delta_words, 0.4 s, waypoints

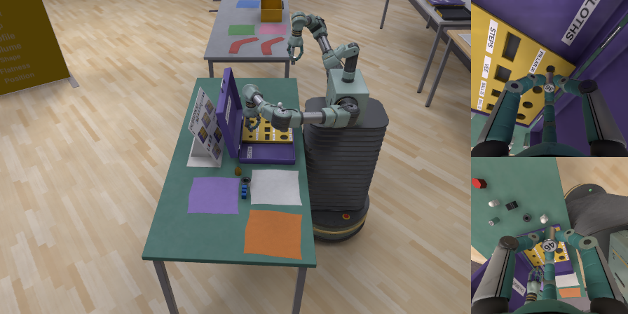R 321 1014 2070, -5 100 0, 60 3 -80, 20, tips 0 -18 146, 16 9 147, -15 9 146. L 48 1251 1697, 0 100 0, -56 0 -83, 14, tips 0 15 146, 13 -8 147, -13 -8 147. Base. Camera 1354, -2 66 75, 100 4 0

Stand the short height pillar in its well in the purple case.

R up 1 tipaway 0 close 15t501513494i481488489m513493493 L left 3 down 23 away 2 tipaway 0 close 14t500490495i479510487m519506491 B500500500
